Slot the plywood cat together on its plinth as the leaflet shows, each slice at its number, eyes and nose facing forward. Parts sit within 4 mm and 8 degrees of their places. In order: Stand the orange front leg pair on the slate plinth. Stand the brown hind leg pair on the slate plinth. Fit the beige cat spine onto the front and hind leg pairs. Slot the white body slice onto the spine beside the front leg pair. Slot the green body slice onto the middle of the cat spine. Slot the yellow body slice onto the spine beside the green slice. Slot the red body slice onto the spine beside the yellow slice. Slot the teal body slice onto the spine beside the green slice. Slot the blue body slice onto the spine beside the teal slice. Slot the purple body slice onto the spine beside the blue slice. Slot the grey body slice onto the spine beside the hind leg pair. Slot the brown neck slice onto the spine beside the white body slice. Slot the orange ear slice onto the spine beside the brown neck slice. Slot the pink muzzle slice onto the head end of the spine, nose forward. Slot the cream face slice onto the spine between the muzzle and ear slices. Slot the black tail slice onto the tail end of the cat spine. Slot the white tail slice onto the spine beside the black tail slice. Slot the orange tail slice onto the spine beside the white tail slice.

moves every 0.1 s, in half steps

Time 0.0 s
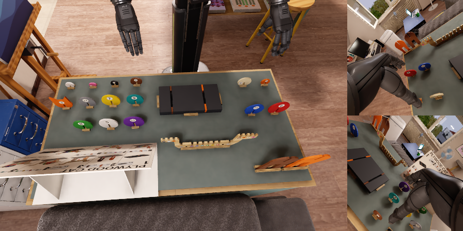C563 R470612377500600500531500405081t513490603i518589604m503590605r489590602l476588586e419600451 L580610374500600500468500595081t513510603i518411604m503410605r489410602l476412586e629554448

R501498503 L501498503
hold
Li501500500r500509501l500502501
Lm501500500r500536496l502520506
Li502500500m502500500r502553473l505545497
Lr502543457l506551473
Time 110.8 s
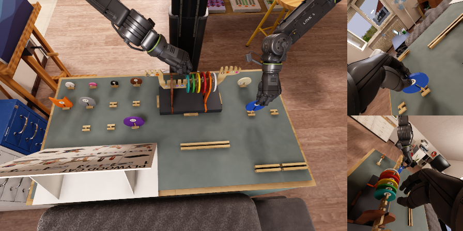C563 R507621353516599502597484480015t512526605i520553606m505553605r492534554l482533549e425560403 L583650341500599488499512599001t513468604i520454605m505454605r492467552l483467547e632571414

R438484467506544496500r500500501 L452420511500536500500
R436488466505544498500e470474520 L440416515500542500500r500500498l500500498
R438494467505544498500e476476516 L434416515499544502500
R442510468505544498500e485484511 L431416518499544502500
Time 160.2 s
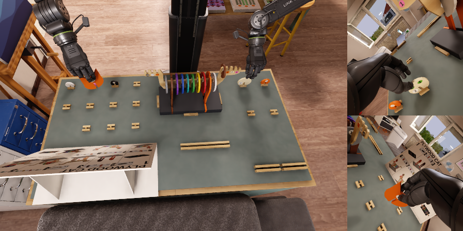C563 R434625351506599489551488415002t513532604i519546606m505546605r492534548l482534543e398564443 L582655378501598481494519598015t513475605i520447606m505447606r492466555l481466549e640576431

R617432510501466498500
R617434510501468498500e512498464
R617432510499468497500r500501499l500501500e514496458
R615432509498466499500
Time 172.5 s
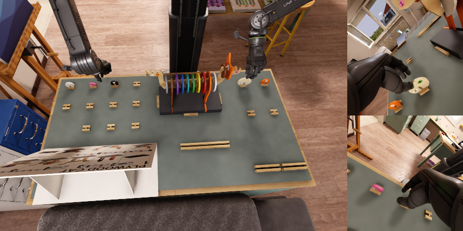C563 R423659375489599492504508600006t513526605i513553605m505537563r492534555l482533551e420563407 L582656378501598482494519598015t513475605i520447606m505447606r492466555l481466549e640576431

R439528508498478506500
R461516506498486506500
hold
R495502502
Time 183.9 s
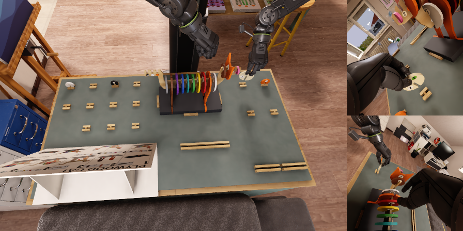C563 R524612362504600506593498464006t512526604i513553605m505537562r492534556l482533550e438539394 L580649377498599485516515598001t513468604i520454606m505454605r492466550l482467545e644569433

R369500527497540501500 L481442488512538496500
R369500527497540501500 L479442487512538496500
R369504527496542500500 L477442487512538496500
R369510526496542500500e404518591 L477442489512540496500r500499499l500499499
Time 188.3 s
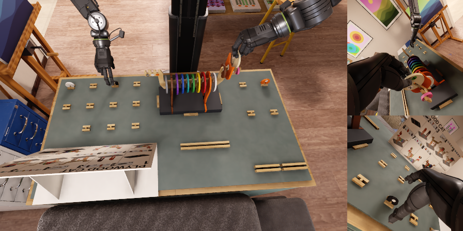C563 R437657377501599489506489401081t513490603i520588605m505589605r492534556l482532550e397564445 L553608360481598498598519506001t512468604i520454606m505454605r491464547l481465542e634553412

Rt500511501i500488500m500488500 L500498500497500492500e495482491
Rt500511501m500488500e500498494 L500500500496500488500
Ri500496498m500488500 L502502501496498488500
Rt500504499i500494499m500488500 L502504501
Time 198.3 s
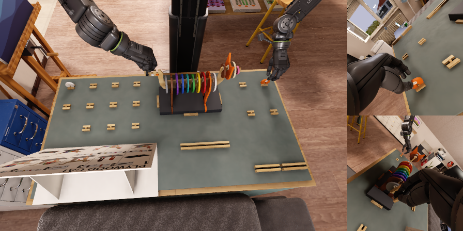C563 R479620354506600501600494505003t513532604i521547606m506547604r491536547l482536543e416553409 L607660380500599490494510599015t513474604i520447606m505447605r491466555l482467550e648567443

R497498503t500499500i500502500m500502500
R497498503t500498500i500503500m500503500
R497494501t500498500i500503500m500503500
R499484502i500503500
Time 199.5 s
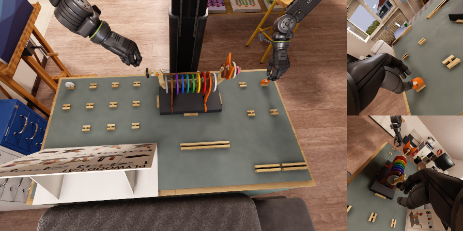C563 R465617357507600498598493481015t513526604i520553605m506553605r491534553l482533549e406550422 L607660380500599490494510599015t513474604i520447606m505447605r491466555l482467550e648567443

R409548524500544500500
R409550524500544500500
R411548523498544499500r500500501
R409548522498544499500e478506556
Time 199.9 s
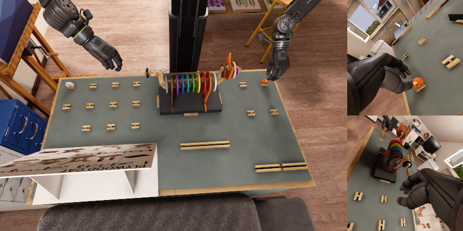C563 R448626361507600496589492455015t513526604i520553605m506553605r491534555l482533550e399553434 L607660380500599490494510599015t513474604i520447606m505447605r491466555l482467550e648567443

R411550525497544501500e482506551 L501498503
R411550525500544500500e486502542
R411550523498546499500
R409550522498546499500
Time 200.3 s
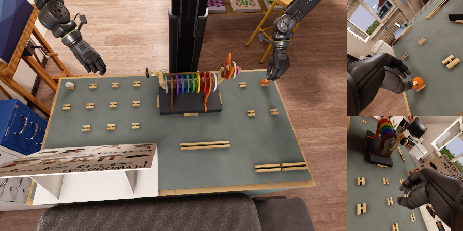C563 R432635365506600494573491432015t513526604i520553605m506553605r491534555l482533550e396554443 L607660380500599490494510599015t513474604i520447606m505447605r491466555l482467550e648567443

R409550522497544501500
R411550523499544502500
R411550523500544500500
R411550523500544500500
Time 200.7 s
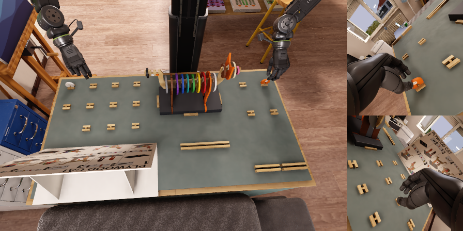C563 R415644368504600492551491415015t513526604i520553605m506553605r491534555l482533550e395556448 L607660380500599490494510599015t513474604i520447606m505447605r491466555l482467550e648566443

R409550524498544499500
R411550525497544501500
R413550524497544501500e503536519
R421544520500540500500e505540515
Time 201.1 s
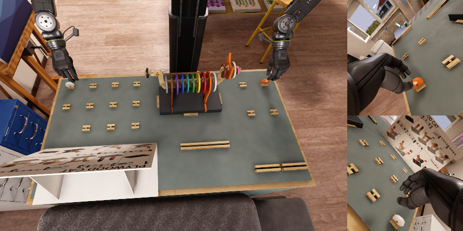C563 R399654372502599490526490404015t513526604i520553605m506553605r491534555l482533550e395561451 L607660380500599490494510599015t513474604i520447606m505447605r491466555l482467550e648566443

R432538518500536500500e506542517
R449528514500528500500e506534513
R466520510497520501500e504522506
R480510507e503512503
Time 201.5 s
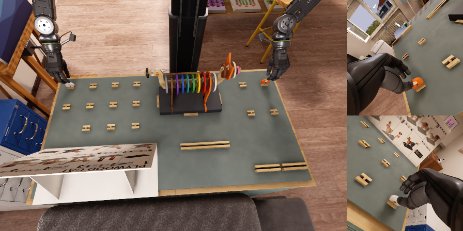C563 R388660375501599490507490401015t513526604i520553605m506553605r491534555l482533550e396567454 L607660380500599490494510599015t513474604i520447606m505447605r491466555l482467550e648566443

R492504503
hold
R502498501500500500500
hold
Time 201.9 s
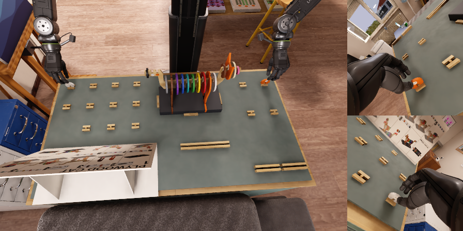C563 R387660375500599489506489401015t513526604i520553605m506553605r491534555l482533550e396568454 L607660380500599490494510599015t513474604i520447606m505447605r491466555l482467550e648566443

hold
R503510499500502500500
R503520497t500502500i500497500m500497500
R503526497t500504500i500495500m500495500
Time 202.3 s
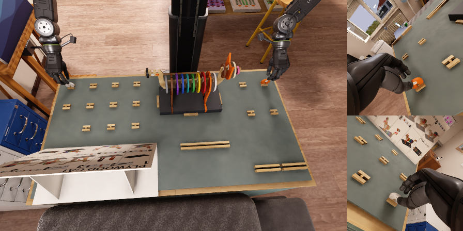C563 R387662374501599490505490401014t513526604i520553606m506552605r491534555l482533550e397569453 L607660380500599490494510599015t513474604i520447606m505447605r491466555l482467550e648566443

R503526499t500504500i500494500m500495500
R502518501t500504500i500494500m500495500
R501510503t500504500i500494500m500495500
Ri500494500m500495500
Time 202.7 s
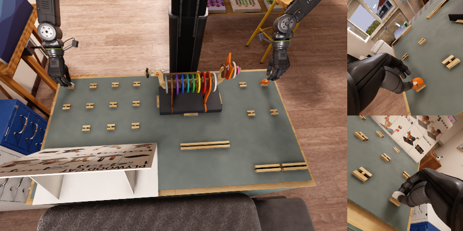C563 R387666374501599490505490401004t513530605i520547606m506547605r491534555l482533550e398573452 L607660380500599490494510599015t513474604i520447606m505447605r491466555l482467550e648566443

R501502503t500503499i500497499m500499499e502510505
Rt501509497i499496498m499497498r500500499l501500499e502508505
R501496503t502514495i498495497m499495497r500500497l501500498
R501486503t502515494i498495497
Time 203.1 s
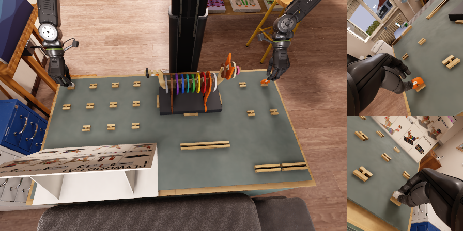C563 R388666374501599490505490401002t513530605i520544606m505545605r491534554l482533549e398574453 L607660380500599490494510599015t513474604i520447606m505447605r491466555l482467550e648566443

R501472503500498500500i499495497l501500498
R511458500500490500500t502514495i499496497r500500498l501500498
R527446498500480500500r500500498e489468513
R548438493500468500500
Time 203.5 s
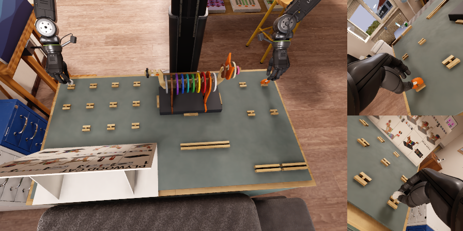C563 R389660374501599490510490401002t512531604i520545606m505545605r492534551l483533547e397568454 L607660380500599490494510599015t513474604i520447606m505447605r491466555l482467550e648566443

R566434490500462500500i499494497m500495497r500500498l500500498
R582434483500458500500
R591438482501456498500
R595440482501454498500t501512496i498493497m499494497r500501498l500501498
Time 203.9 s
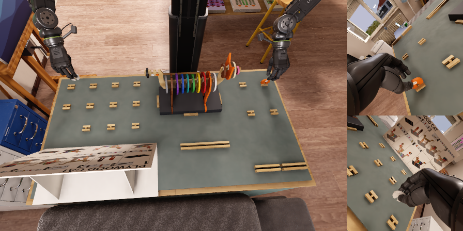C563 R403648371503599490534490407002t513532604i520546605m506546605r492534550l482533545e395562455 L607660380500599490494510599015t513474604i520447606m505447605r491466555l482467550e648566443

R597442483501454498500
R598442481498454499500
R600442482498456499500
R601444480499456497500r500501499l500501499
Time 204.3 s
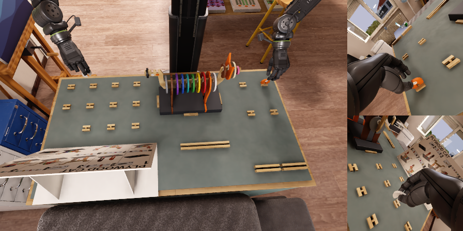C563 R420638368506599491559490420002t513532604i520546605m505546605r492535548l482534544e395561453 L607660380500599490494510599015t513474604i520447606m505447605r491466555l482467550e648566443

R600446482501454498500
R598446481501454498500
R600448482500454500500e514518454
R600448482500456500500e517516446
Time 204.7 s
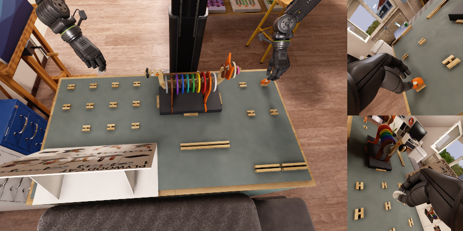C563 R438628364508599494579490440002t513532604i520546605m505546605r492536547l482535543e397564447 L607660380500599490494510599015t513474604i520447606m505447605r491466555l482467550e648566443

R600448482500456500500
R600448482501456498500
R600448482501456498500
R600448482501456498500
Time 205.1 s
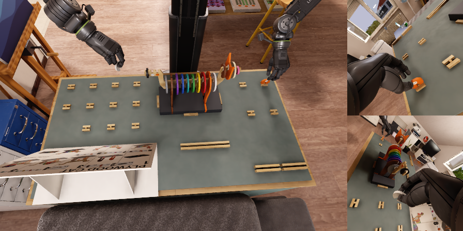C563 R457619360510599496593490464002t513532604i520546605m505546605r492536547l482535543e401568435 L607660380500599490494510599015t513474604i520447606m505447605r491466555l482467550e648566443

R598450481498456499500
R597454483498456499500e550506417
R597460485500458500500e555498416
R585474486500462500500
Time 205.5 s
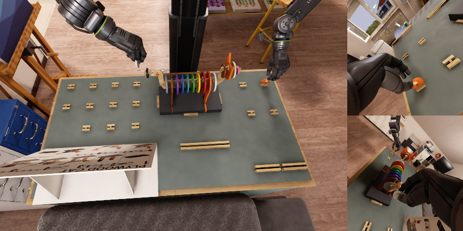C563 R474611357510599499599490491002t513532604i520546605m505546605r492536547l482535543e410569421 L607660380500599490494510599015t513474604i520447606m505447605r491466555l482467550e648566443

R569490489500470500500
R543510494499480497500
R520520497499490497500
R504518501
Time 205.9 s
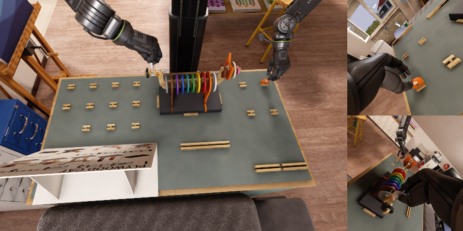C563 R484612355511599501599489505002t513532604i520546605m505546605r492536547l482535543e417571413 L607660380500599490494510599015t513474604i520447606m505447605r491466555l482467550e648566443

hold
R497502503
hold
hold
R499498502499500502500
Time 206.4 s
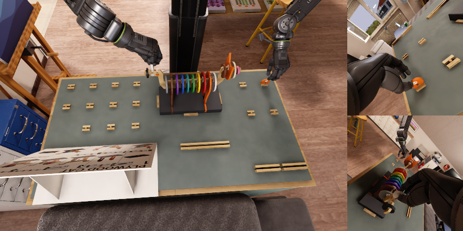C563 R484613355511599500599489506002t513532604i520546605m505546605r492536547l482535543e417572413 L607660380500599490494510599015t513474604i520447606m505447605r491466555l482467550e648566443

R497500501500500506500
R496502500498500510500
R497504503499500508500
R497508503
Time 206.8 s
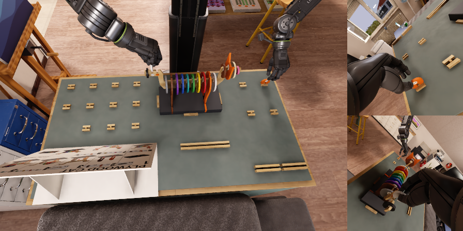C563 R483613355507600500600493506002t513532604i520546605m505546605r492536547l482535543e418571413 L607660380500599490494510599015t513474604i520447606m505447605r491466555l482467550e648566443

R499510504
R499512502
R499512502
R499512502
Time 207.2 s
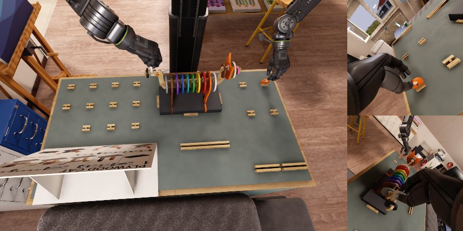C563 R483615355506600500600494506002t513532604i520546605m505546605r492536547l482535543e418572413 L607660380500599490494510599015t513474604i520447606m505447605r491466555l482467550e648566443

R499510502
R499510504
R499512504
R499512504
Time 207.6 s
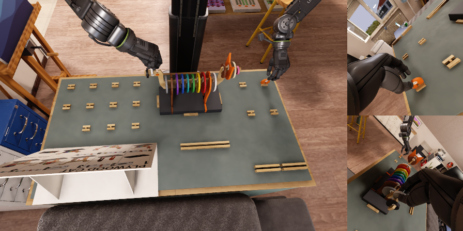C563 R483618355506600500600494506002t513532604i520546605m505546605r492536547l482535543e418573413 L607660380500599490494510599015t513474604i520447606m505447605r491466555l482467550e648566443

R499512502
R499510502
hold
hold
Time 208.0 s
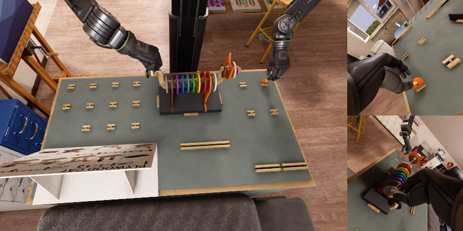C563 R483619355506600500600494506001t513532604i520546605m505546605r492536547l482535543e418574413 L607660380500599490494510599015t513474604i520447606m505447605r491466555l482467550e648566443

Rt501509497i499495498m500495498 L497510501501498498500
R501500503t500503499i500498499m500498499 L496520499t500497500i500504500m500503500
R502500501t500499500i500501500m500501500 L496528499t500495500i500506500m500505500
Rt500499500i500501500m500501500 L496528499i500506500m500505500
